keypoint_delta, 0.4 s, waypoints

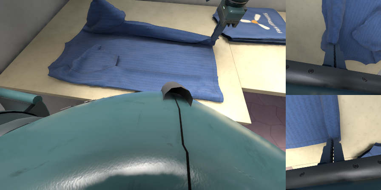R 304 314 447, 1 100 -1, 14 1 99, 4. L -198 206 538, 0 100 0, -17 0 -99, 2. Base. Head 12 62. Camera 1155, 0 88 47, 100 0 0

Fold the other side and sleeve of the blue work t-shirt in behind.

R503500506501500496503500504 L506500514501500504499500496 B490492511 E500499
